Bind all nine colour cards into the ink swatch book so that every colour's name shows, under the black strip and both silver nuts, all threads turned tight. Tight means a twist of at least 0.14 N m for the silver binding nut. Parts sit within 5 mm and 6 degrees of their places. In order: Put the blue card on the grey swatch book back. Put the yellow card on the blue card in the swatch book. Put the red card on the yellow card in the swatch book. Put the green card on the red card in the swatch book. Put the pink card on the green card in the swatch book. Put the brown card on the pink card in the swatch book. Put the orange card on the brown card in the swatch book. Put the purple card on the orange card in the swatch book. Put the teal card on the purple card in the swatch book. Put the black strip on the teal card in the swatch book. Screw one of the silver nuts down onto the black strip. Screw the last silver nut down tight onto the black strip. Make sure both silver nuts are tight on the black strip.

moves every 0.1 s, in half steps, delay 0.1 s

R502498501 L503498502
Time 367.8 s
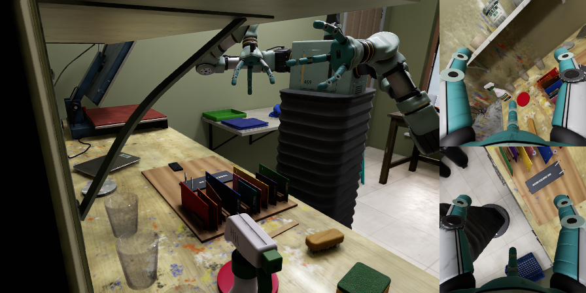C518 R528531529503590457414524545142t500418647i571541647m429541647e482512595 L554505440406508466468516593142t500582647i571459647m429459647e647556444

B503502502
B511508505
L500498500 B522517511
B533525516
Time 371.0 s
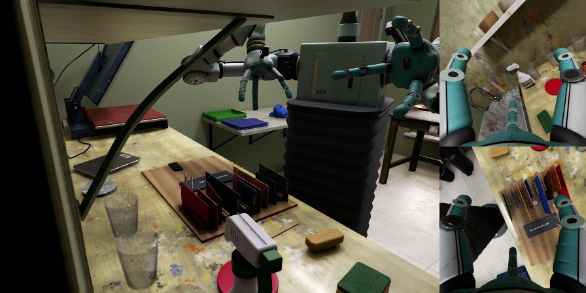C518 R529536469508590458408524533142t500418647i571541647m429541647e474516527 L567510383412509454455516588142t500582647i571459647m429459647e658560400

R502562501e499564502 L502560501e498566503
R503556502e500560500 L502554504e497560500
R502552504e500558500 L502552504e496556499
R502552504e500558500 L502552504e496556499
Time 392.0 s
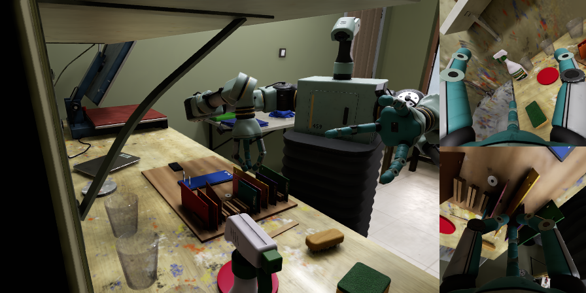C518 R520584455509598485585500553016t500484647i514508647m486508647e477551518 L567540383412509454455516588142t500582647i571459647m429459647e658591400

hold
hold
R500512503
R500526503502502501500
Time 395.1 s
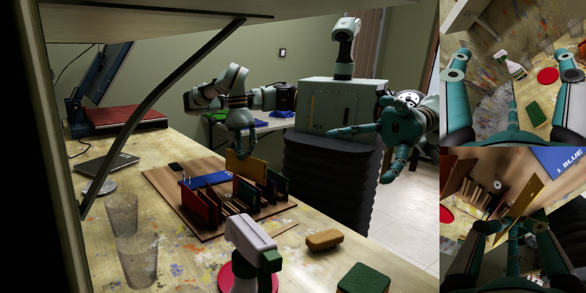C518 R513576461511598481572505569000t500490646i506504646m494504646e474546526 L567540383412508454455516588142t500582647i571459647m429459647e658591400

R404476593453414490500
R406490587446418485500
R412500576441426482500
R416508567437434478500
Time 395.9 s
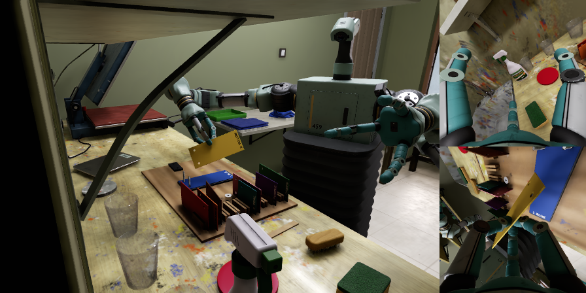C518 R487574484553568450512553584000t500491646i506504646m494504646e478553576 L566540383412509454455516588142t500582647i571459647m429459647e658592400

R451542519411482479500
R460548510410490484500
R470552500415500490500
R481556496425506494500
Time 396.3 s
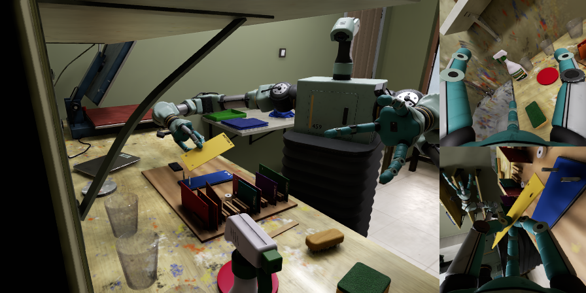C518 R479580486566532432513584552000t500491646i506504646m494504646e481559583 L566540384412509454455516588142t500582647i571459647m429459647e658592400

R490556493442510497500
R498550493461508499500
R501534496477506501500
R502518497
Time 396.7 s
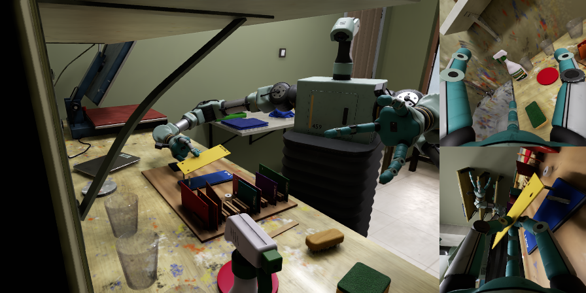C518 R476589485563508423516596523000t500491646i506504646m494504646e484568584 L566540383412509454455516588142t500582647i571459647m429459647e658592400

hold
hold
R504498501
hold
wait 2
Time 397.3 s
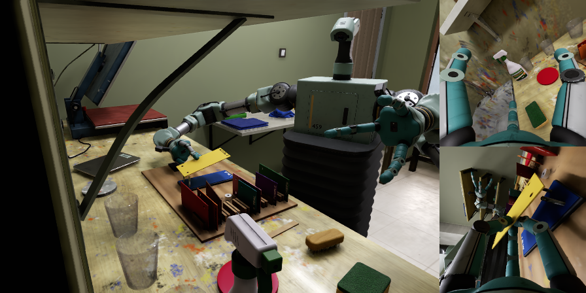C518 R476590485562506422516597520000t500491646i506504646m494504646e484570583 L566540383412509454455516588142t500582647i571459647m429459647e658592400

hold
R506496499
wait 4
R506500499
R505504496498498499500
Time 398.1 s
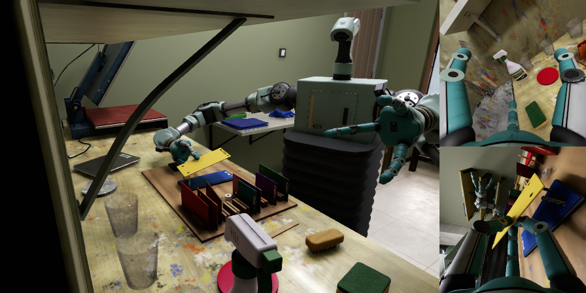C518 R477590485562506422516597520000t500491646i506504646m494504646e484570583 L566540383412509454455516588142t500582647i571459647m429459647e658592400

R505506496
hold
hold
R504498501
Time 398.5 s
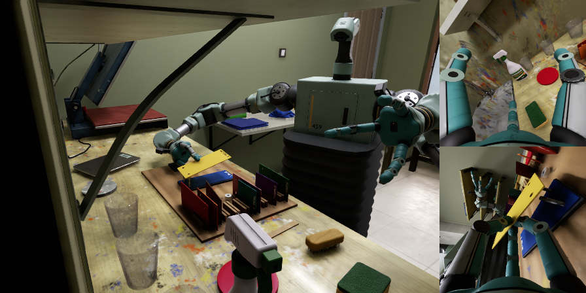C518 R477592484563505423517597520000t500491646i506504646m494504646e484571582 L566540383412509454455516588142t500582647i571459647m429459647e658592400

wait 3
R502500501
R500504503503502500500
R500514503
R503522502503500502500
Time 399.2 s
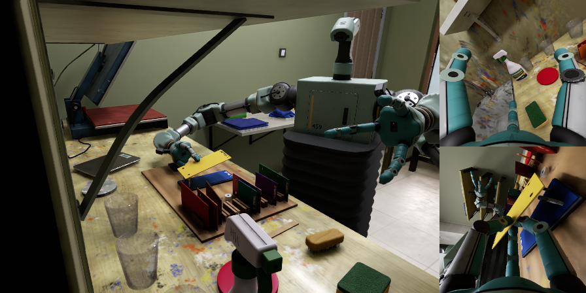C518 R477592484563505422517596520000t500491646i506504646m494504646e484572582 L566540383412509454455516588142t500582647i571459647m429459647e658592400

R504526501501500508500
R504524501501498513500
R504518501
hold
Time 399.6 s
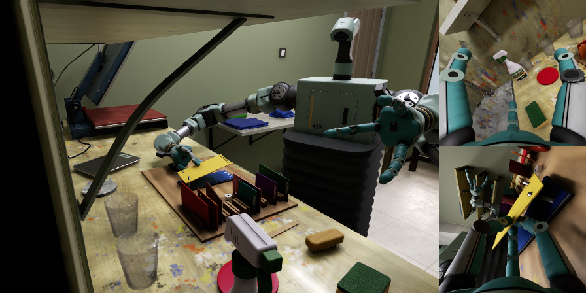C518 R477597484563509423513597521000t500491646i506504646m494504646e484573582 L566540383412509454455516588142t500582647i571459647m429459647e658592400

R504502501500500503500
hold
hold
hold
R500498500505500504500t500507497i492495495m508495495
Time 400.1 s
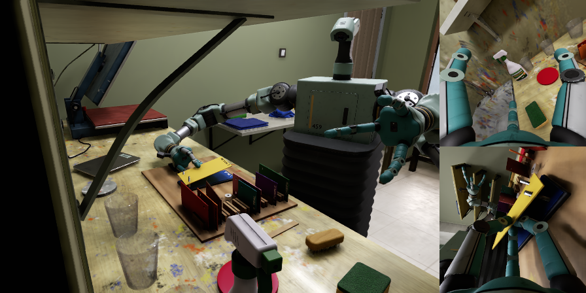C518 R477598484563510423511597521000t500491646i506504646m494504646e484573582 L566540383412509454455516588142t500582647i571459647m429459647e658592400

R498500496511500505500t500501500i499500500m501500500
R496502495516500509500t500498500i501501500m499501500
R496502495522500511500t500497500i502501500m498501500
R498502493528500516500t500497499i503501499m497501499
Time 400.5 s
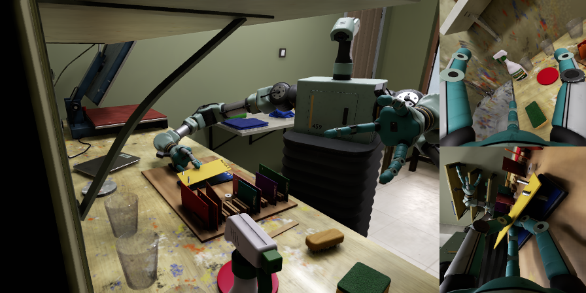C518 R476599484562516423508596527003t500488647i507505647m493506647e484572582 L566540383412509454455516588142t500582647i571459647m429459647e658592400

R498500493537500520500t500492500i508504500m491504500
R500500493547500527500t500492500i509505500m488505500
R501498496556500531500t500494500i508504501m488505500
R503498500564500537500
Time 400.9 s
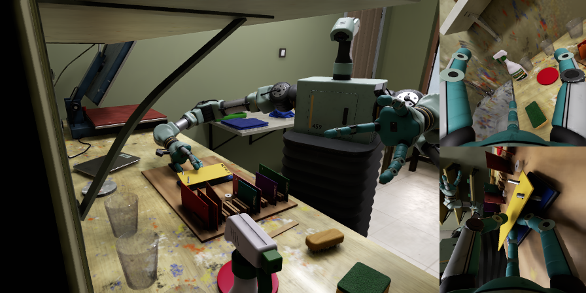C518 R476600483560538429498589546020t500481647i514509646m485510646e482567581 L566540383412509454455516588142t500582647i571459647m429459647e658592400

R500496503569500538500
R497498508570500539500m499500500
R493502512569502538500i501501500m502499500
R490502517563502536500
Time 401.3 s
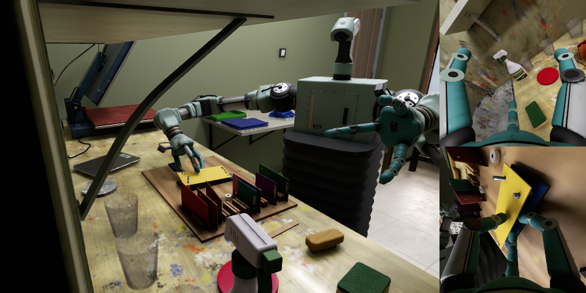C518 R475601484549572450481564574026t500479646i517509646m479512646e479561577 L566540383412509454455516588142t500582647i571459647m429459647e658592400

R489498519555502533500m503499500
R491484518541500525500m502498500
R495470514530500517500
R498470509517500510500t500501500m502498500
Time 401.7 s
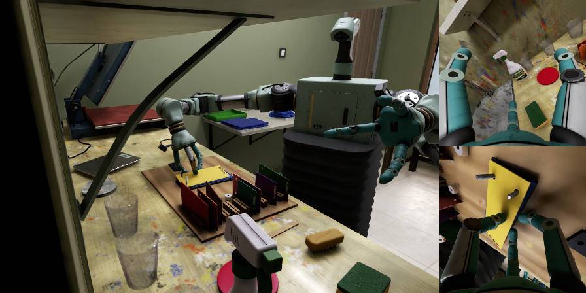C518 R473601487535590474474536589026t500479647i517510647m482511646e476557570 L566540383412509454455516588142t500582647i571459647m429459647e658592400

Rm501500500
Rm500500501
Rm499500500
hold
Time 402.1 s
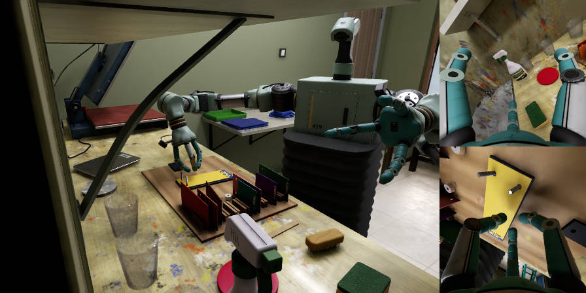C518 R473598488532592479473530591024t500480647i518510647m482510647e475554567 L566540383412509454455516588142t500582647i571459647m429459647e658592400

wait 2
R512480484495492506500t500504500i496498500m504498500
R522462467491480513500t500503499i497498499m503499499
R532454436485458524500t500507497i491495496m509495496
R537458413482440531500t500501499i498499499m502499499
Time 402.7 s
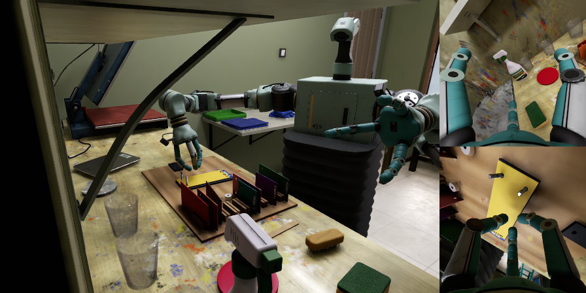C518 R474596485530593478466532589019t500483646i515509646m485509646e475554566 L566540384412509454455516588142t500582647i571459647m429459647e658592400

R534466393481422536500t500504498i494496497m506497497
R526470383483410537500t500499502i502501502m498501502
R516472380486404537500t500501500i498499500m501499500
R508472382488400536500t500505498i493496497m507496497
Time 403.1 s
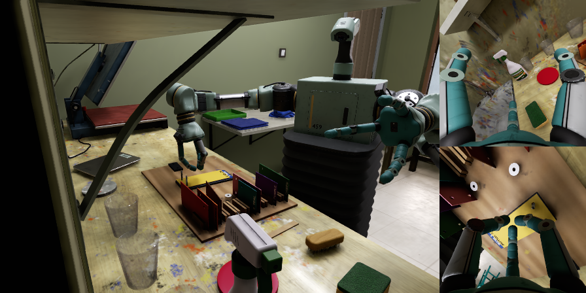C518 R478591469521596479428530563011t500485645i511506645m488507645e473552552 L566540383412509454455516588142t500582647i571459647m429459647e658592400

R501472384490398535500t500499501i502501501m498501501
R496472388489398532500
R489474393490396530500
R486474398491398526500m497502502
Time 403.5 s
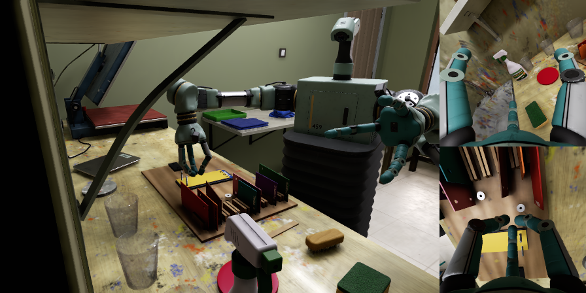C518 R478587450514598483402516513012t500485646i512507645m488507645e473544531 L567540383412509454455516588142t500582647i571459647m429459647e658591400

R483478408492406524500i502501501
R482482420493416520500
R485490439495434514500
R488496456496452509500
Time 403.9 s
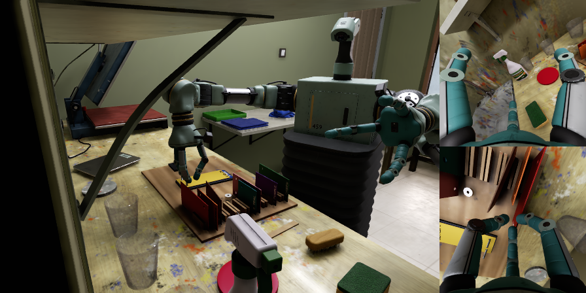C518 R475584435510598485407504463016t500484646i514508647m486508647e478537515 L567540383412509454455516588142t500582647i571459647m429459647e658591400

R493500475496470505500
R497500488
hold
R499498502499498502500
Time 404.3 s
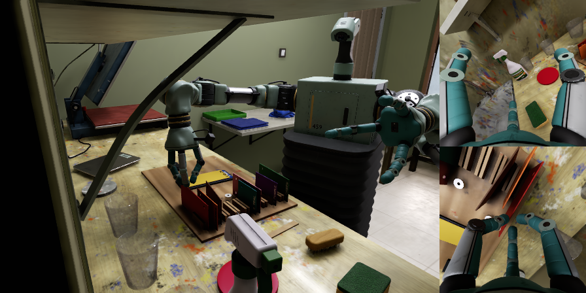C518 R474584430510598486415500447016t500484646i514508647m486508647e481535508 L567540383412508454455516588142t500582647i571459647m429459647e658591400

R500498503
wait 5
R499498504
hold
hold
hold
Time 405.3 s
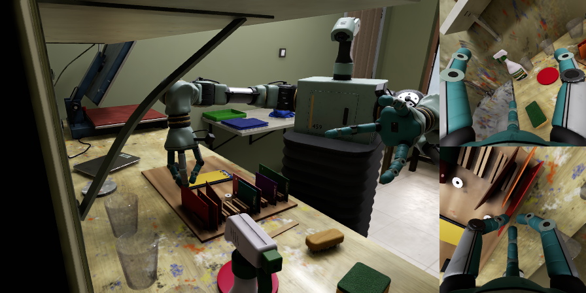C518 R473584430509598485415500447016t500484646i514508647m486508647e481535508 L567540383412509454455516588142t500582647i571459647m429459647e658591400

hold
R502512504
R502526504500502500500
R502538504
R502540501
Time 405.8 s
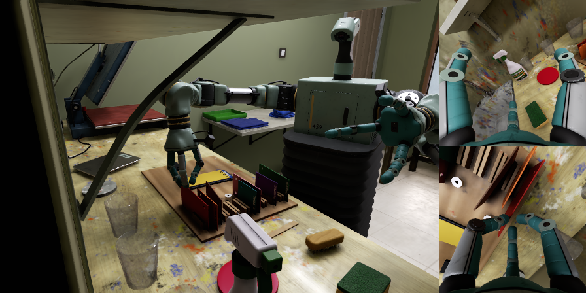C518 R473586431509599485415500447016t500484646i514508647m486508647e481536509 L567540383412508454455516588142t500582647i571459647m429459647e658591400

R503530502
hold
hold
hold
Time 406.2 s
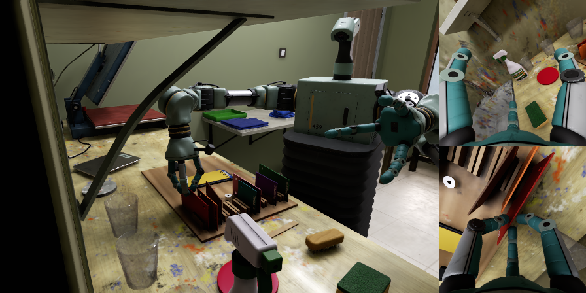C518 R473591431509599485415500447016t500484646i514508647m486508647e480540509 L567540383412509454455516588142t500582647i571459647m429459647e658591400

hold
R500500503t500505500i496498500m505497500
hold
Rt500505500i495497500m505497500
Rt500505500i495497500m505497500
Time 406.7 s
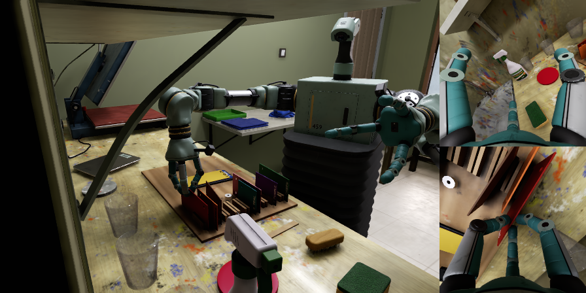C518 R473592431509599485415500447010t500488647i512507647m489507647e480540509 L567540383412508454455516588142t500582647i571459647m429459647e658591400

Rt500499500i495497500m505497500
Rt500499500i495497500m501499500
Rt500504498i497498498m504498498
Rt500510496i491495494m509494494
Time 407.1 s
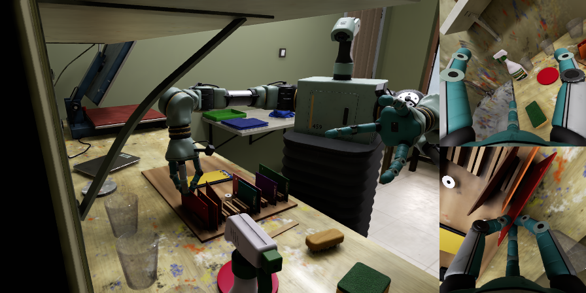C518 R473592431509599485415500447004t500488647i507505648m492505648e480540509 L567540383412508454455516588142t500582647i571459647m429459647e658591400

Rt500514493i486492489m515491489
R502498501t500515492i484490488m517490488
Rt500514493i485491489
hold
Ri486491490
hold
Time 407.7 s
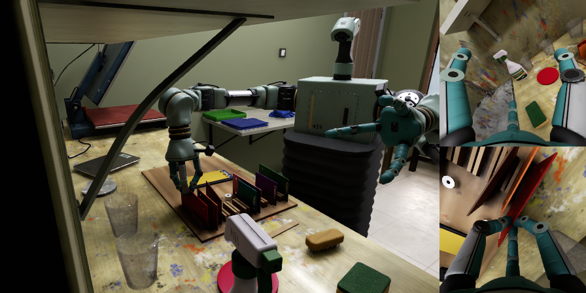C518 R474592431509599485415500447000t500491647i505504646m494504646e480540509 L567540383412508454455516588142t500582647i571459647m429459647e658591400

hold
R502482501
R500464503498500499500
R500440507494502501500
R497428518487502501500
R495434534474506498500e474504565
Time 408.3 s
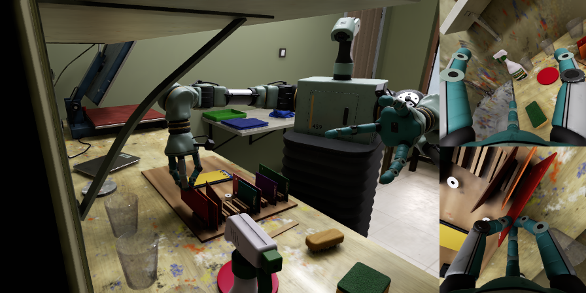C518 R473587431509598484415499448000t500491647i505504646m494504646e480538509 L567540383412509454455516588142t500582647i571459647m429459647e658591400

R494454552459510495500e461538608
R490476577446514483500
R488492598435518470500
R490502612434520454500
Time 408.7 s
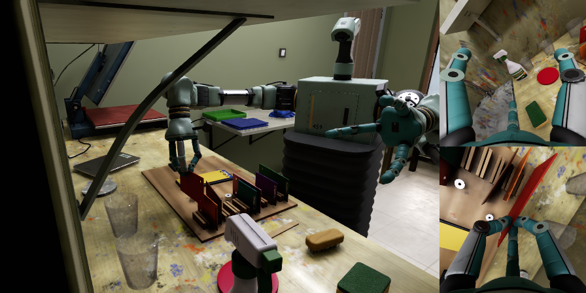C518 R472580438512592463412492453000t500491647i505504646m494504646e475541524 L567540383412508454455516588142t500582647i571459647m429459647e658591400

R495510615439520441500
R499512609451520432500
R504516600461518424500
R509516593473520418500
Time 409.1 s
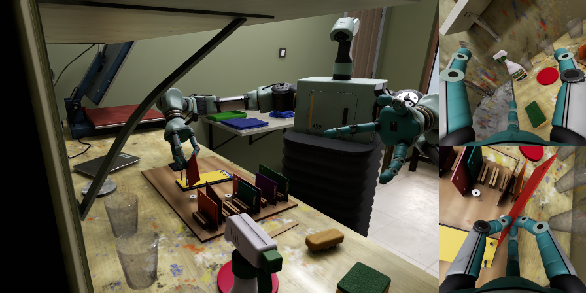C518 R472581455532568434407508464000t500491647i505504646m494504646e473557556 L566540384412509454455516588142t500582647i571459647m429459647e658592400

R512518588482520413500
R516518586490524408500
R520520584495528405500
R524518579501532404500
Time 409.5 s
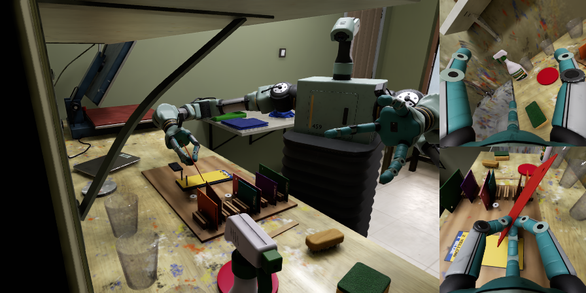C518 R474584468549542424417547472000t500491647i505504646m494504646e478563573 L566540383412509454455516588142t500582647i571459647m429459647e658592400

R527518575507534406500
R529516566512534409500
R529516559515536412500
R529514551518538419500
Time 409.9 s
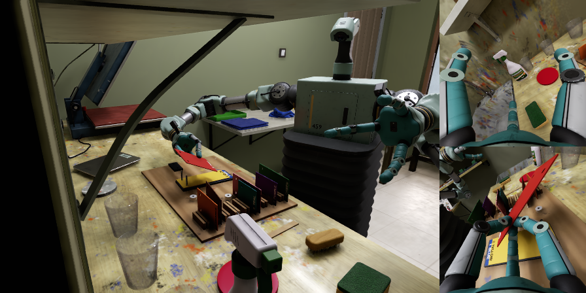C518 R477586480549519415447584488000t500491647i505504646m494504646e484562588 L566540384412509454455516588142t500582647i571459647m429459647e658592400

R528514546520538425500
R526514539520534435500
R524514532519530444500
R518514526516524457500
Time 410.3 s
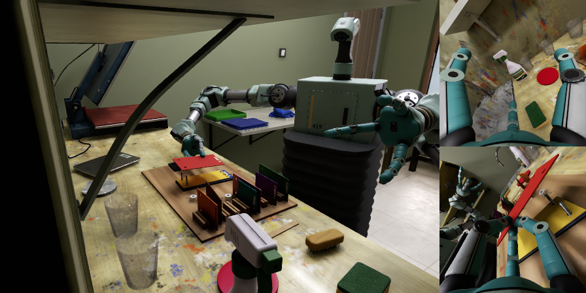C518 R481589487537511408484599505000t500491647i505504646m494504646e488552597 L566540384412508454455516588142t500582647i571459647m429459647e658592400

R516516519513518469500
R511510513509512482500
R508506506
hold
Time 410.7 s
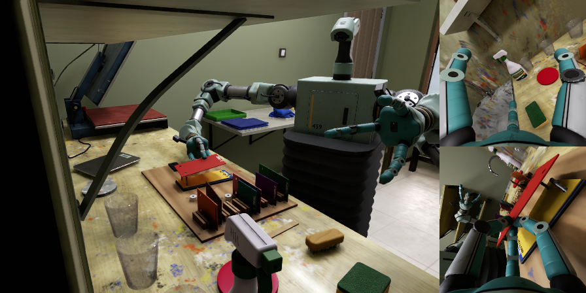C518 R483592490530511405502599513000t500491647i505504646m494504646e489545599 L566540383412509454455516588142t500582647i571459647m429459647e658592400

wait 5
R503496500
hold
hold
hold
R508496499495504496500
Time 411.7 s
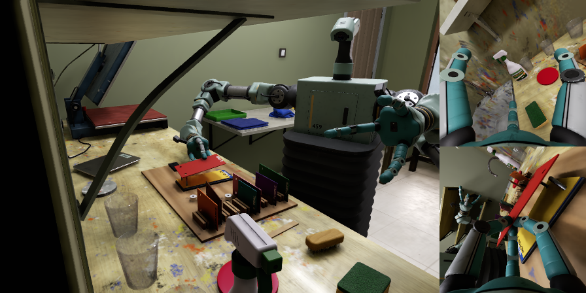C518 R483592489529512405503599513000t500491647i505504646m494504646e489545599 L566540383412509454455516588142t500582647i571459647m429459647e658592400

R511498498490506493500
R511500498492506491500
R506500499
hold
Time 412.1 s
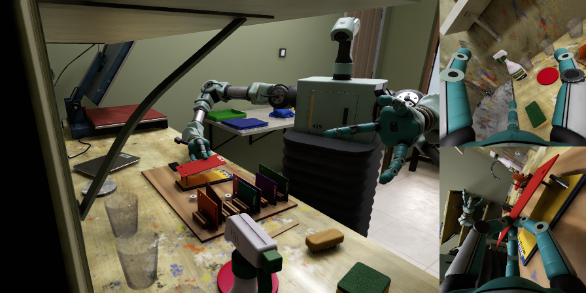C518 R484592489527507404507599509000t500491647i505504646m494504646e489546599 L566540383412509454455516588142t500582647i571459647m429459647e658592400

hold
R503502502498498499500
R503506502
R503514502501498498500
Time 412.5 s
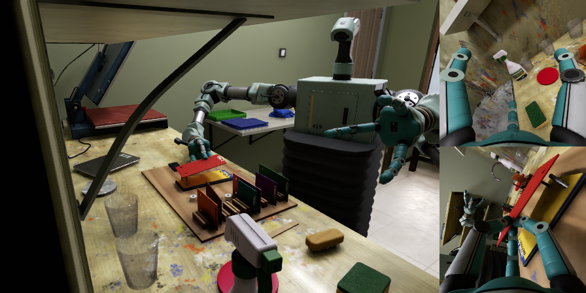C518 R484592489527506404508599509000t500491647i505504646m494504646e489547599 L566540383412509454455516588142t500582647i571459647m429459647e658592400

R502518501
R502522501
R503524500503500502500
R504526501505500504500
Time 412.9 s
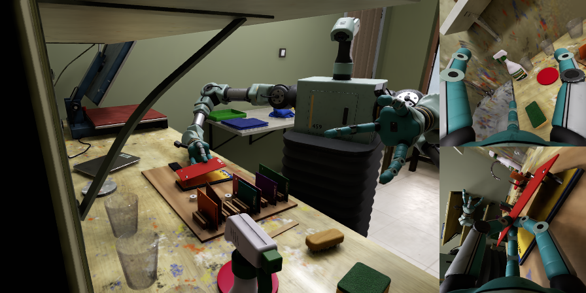C518 R483596489528507404508599509000t500491647i505504646m494504646e489549598 L566540383412509454455516588142t500582647i571459647m429459647e658592400

R504524501505500504500
R503518502
hold
hold
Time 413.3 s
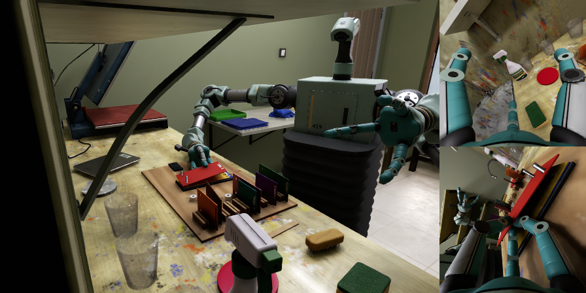C518 R483600489528509404507599512000t500491647i505504646m494504646e489552598 L566540383412509454455516588142t500582647i571459647m429459647e658592400

R503498500
hold
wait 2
R504496501505500504500t500507496i493495495m508495495
R506496502511500505500t500501500i499500500m501500500
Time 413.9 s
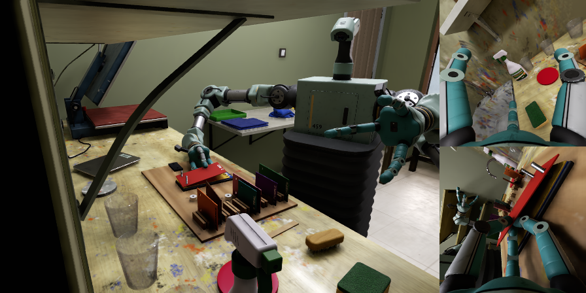C518 R483600489528510404507599512000t500491647i505504646m494504646e489552598 L566540383412509454455516588142t500582647i571459647m429459647e658592400

R506496502516500509500t500498500i501501500m499501500
R508496503520500510500t500497500i502501500m498501500
R509498502529500514500t500496499i503501499m497501499
R509498502537500517500t500493500i507503500m493503500
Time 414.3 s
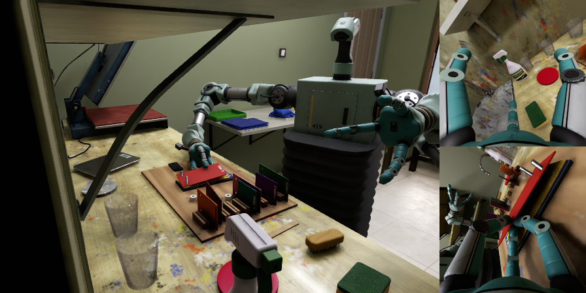C518 R484600489527519406502598520005t500488647i507506646m492506647e489549598 L566540383412509454455516588142t500582647i571459647m429459647e658592400

R506496502545500523500t500492500i509505500m490505500
R502494504551500528500i508504501
R498492506556502531500
R495490506559502531500
